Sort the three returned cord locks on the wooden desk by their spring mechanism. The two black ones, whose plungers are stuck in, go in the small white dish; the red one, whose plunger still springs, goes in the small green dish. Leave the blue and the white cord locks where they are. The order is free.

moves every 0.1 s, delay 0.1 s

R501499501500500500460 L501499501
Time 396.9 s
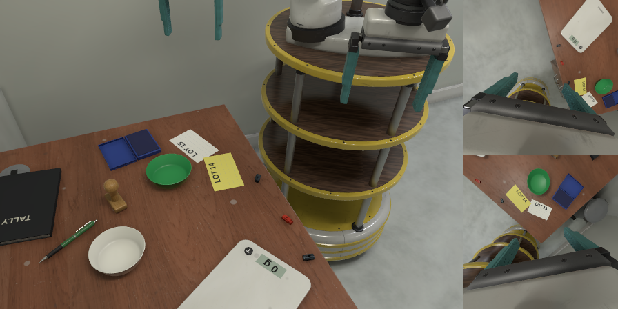C541 R472600465500600500402500519110e524489523 L559597390500600500402500519110e606506461

R503501498500499500460 L504499501
R506503493500498500460 L509500501
R513507485500495500500 L518500501
R519512475500491500500 L529499501
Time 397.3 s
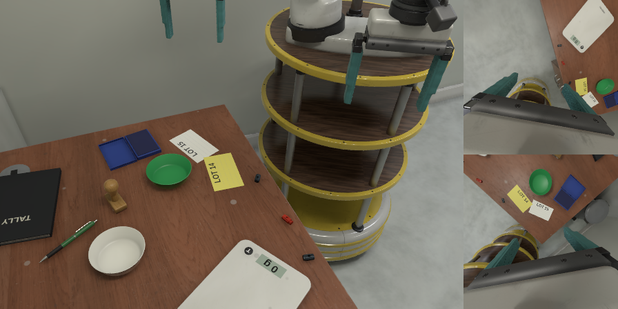C541 R474601462500600500401500517103e523490522 L561597390500600500402500520110e607505461

R525516468500489500460 L538498501
R528519464499488500470 L544499501
R528520462499487501500 L547499501
R528521462499487501500 L548499501
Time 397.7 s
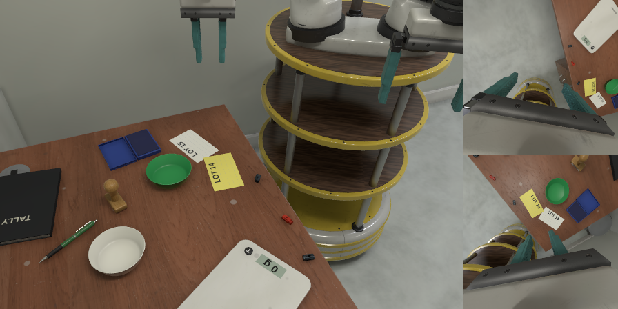C541 R486610446500600500400500497041e519493511 L581597390500600500402500520110e618500465

R528521462500488500500 L544499501
R528522462500488500500 L539500501
R528523462499488500500 L530500501
R527523463499488500500 L519499501
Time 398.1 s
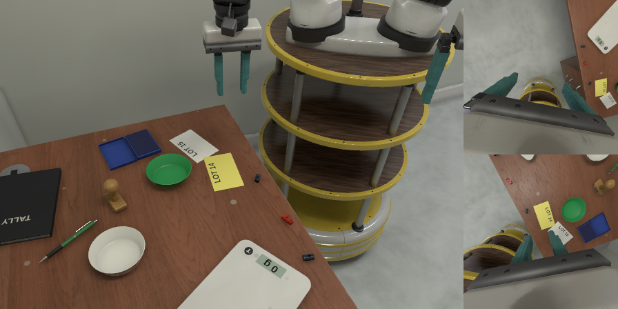C541 R496619430500600501402500481041e516498500 L596597390500600500402500519110e624498468

R527524463499488500500 L510499502
R527525464499487500500
R526526465499487500500
R525527465499488500500
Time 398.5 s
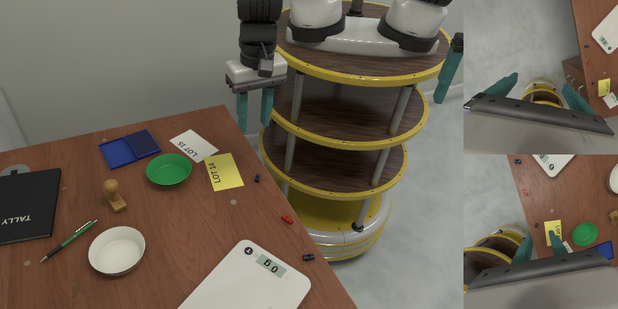C541 R508630414500600500407500462041e514506485 L600597390500600500402500519110e626498469

R525529465500488500500
R525530467500487500500
R523533469499488500500
R522536471499489500500
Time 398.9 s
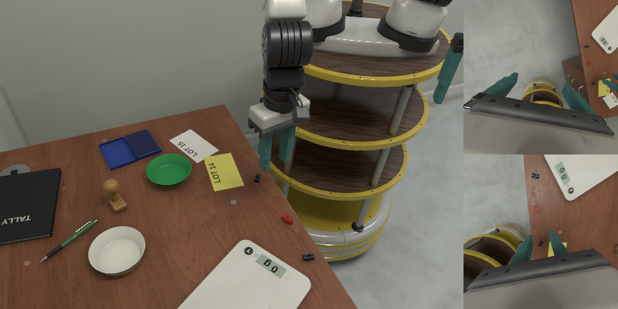C541 R519644398500600501416501445041e516518468 L600597390500600500402500519110e626498469

R518537476499490500500
R514537482499493500500
R508531489499496500500
R504521495
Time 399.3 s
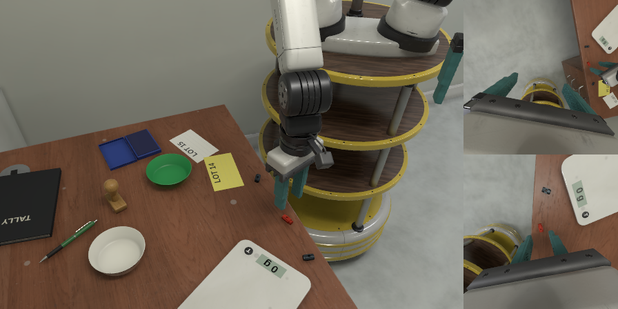C541 R526661388500600501424501435041e518533455 L600597390500600500402500519110e626498469

R501510499
R500503501
hold
hold
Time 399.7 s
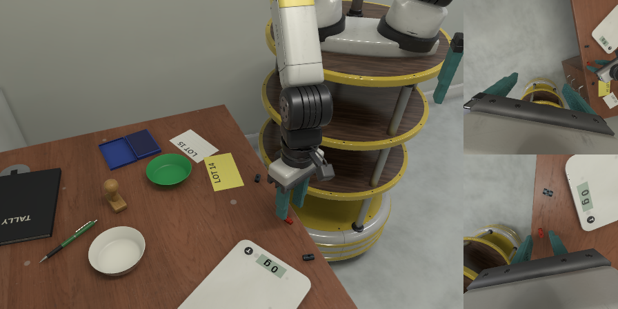C541 R527665388500600500424500435041e519537452 L600597390500600500402500519110e626498469

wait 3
R500498501 L501499502
hold
R500499502
L500499501
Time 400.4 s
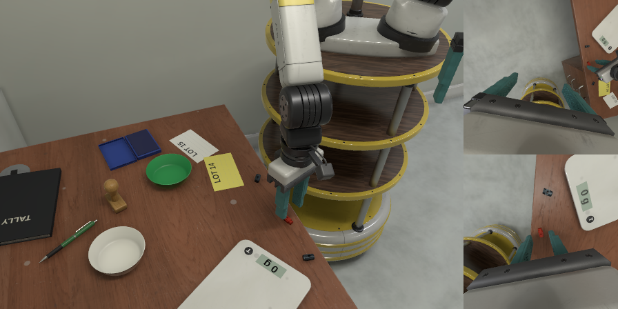C541 R526665388500600500424500435041e519537453 L600597390500600500402500519110e627498469

hold
R500500501
R500505501
R500510501
R501514501
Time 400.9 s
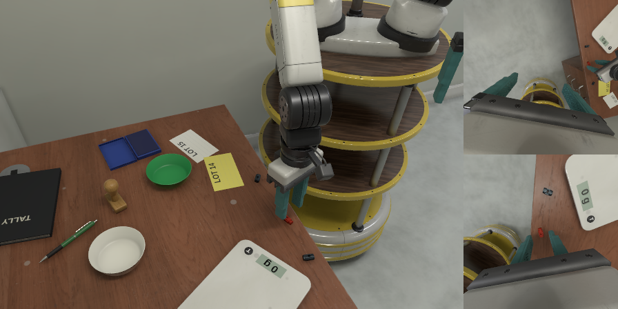C541 R526666388500600500424500435041e519537452 L600597390500600500402500519110e626498469

R500515500
R500514501
R501510501500500500460
R501506501
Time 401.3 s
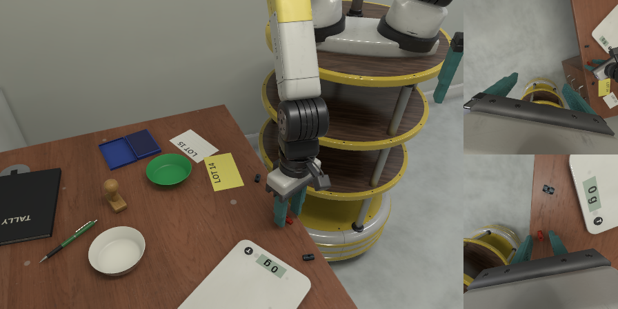C541 R526672388500600500424500435041e519541450 L600597390500600500402500519110e626498469

hold
R500500501
hold
hold
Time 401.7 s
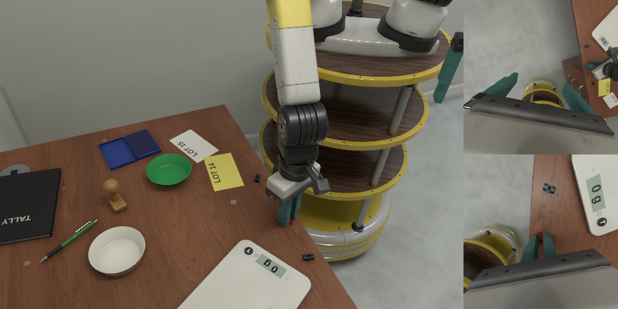C541 R526674388500600500424500435012e519543449 L600597390500600500402500519110e627498469

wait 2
R500494501
R499487502
R496475503500501500500
R491467506500503500500
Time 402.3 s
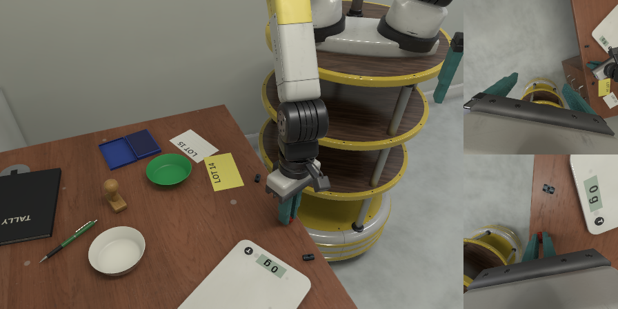C541 R526672388500600500424500435012e519541450 L600597390500600500402500519110e626498469

R478470512500504500500
R465479518500505500500
R458489521500506500500
R457496523500507500500e475497517
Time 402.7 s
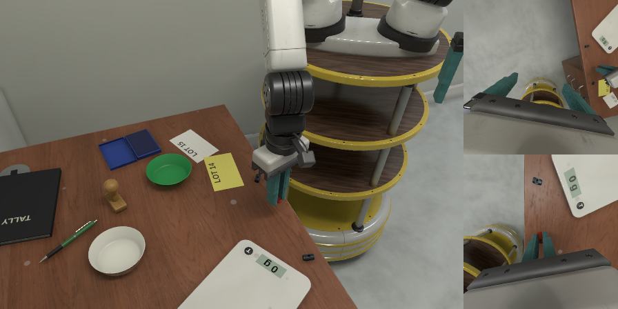C541 R517660393500600500421500439012e514532458 L600597390500600500402500519110e626498469

R456499523500507500500
R455500523500506500500
R455499523500506500500
R456499523500506500500
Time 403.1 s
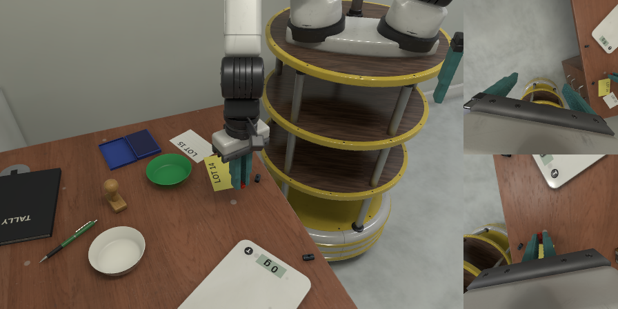C541 R497659402500600500415500447012e503529466 L600597390500600500402500519110e627498469

R456500523500506500500
R456500523500507501500
R456499523500507501500
R457499522500506500500
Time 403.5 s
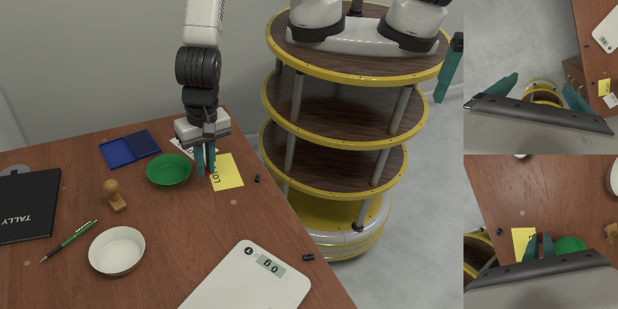C541 R477659412500600500410500456012e495529474 L600596390500600500402500519110e626498469

R460503521500505500500
R466507518500505500500
R478508512
R489507507
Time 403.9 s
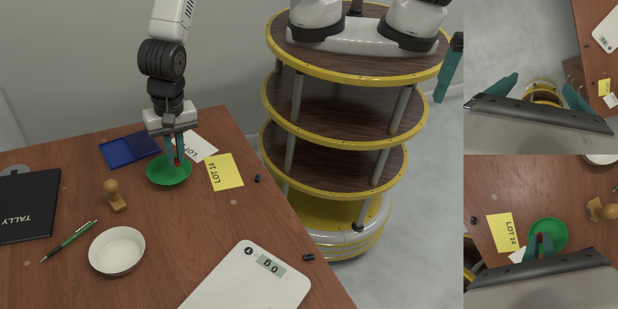C541 R460661421500600500407500464012e487532480 L600596390500600500402500519110e626498469

R496504503
R499500501
hold
hold
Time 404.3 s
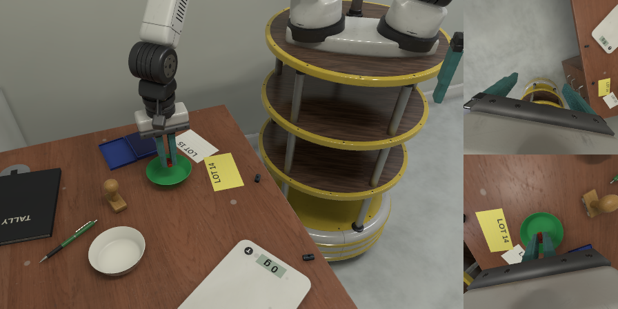C541 R456663423500600500407500464012e485534480 L600597390500600500402500519110e626498469

hold
hold
hold
R502499500
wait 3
R500504500
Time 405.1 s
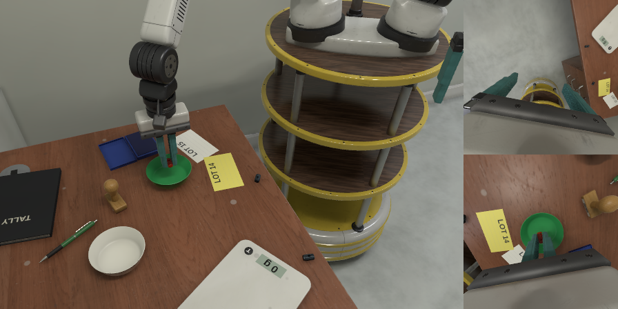C541 R457663422500600500407500464012e485534480 L600597390500600500402500519110e626498469

R500509500
R500514500
R500517501
R500516501
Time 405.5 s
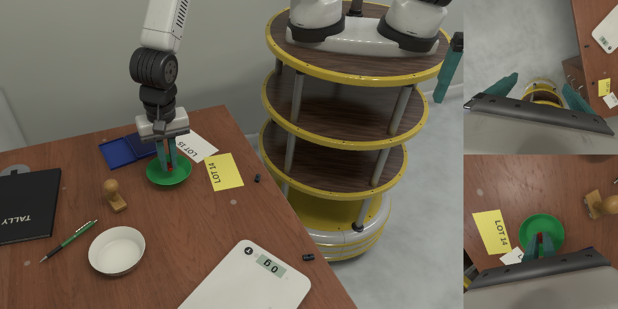C541 R457667422500600500407500464012e484537479 L600596390500600500402500519110e626498469

R500512501500500500516
R501506501
R501502501
hold
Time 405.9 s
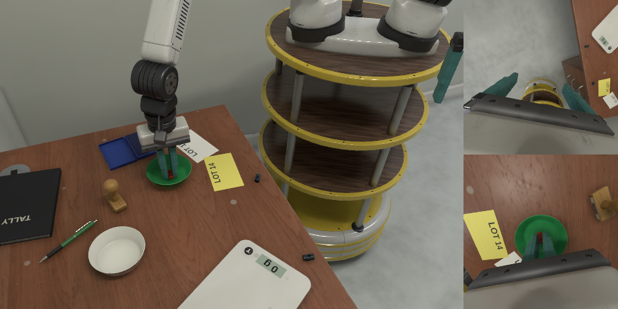C541 R456673422501600500407501464012e483540477 L600597390500600500402500519110e626498469

hold
hold
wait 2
R501493501
R502486501500501501512
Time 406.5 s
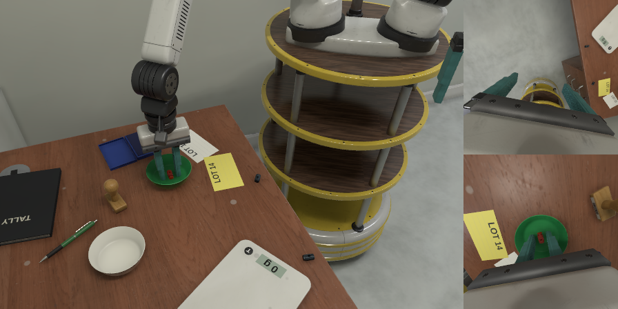C541 R456673422501600500407501464028e483541477 L600596390500600500402500519110e626498469

R507476500499502501500
R514469500498504500500
R528472499497509499500
R541481498497513499500
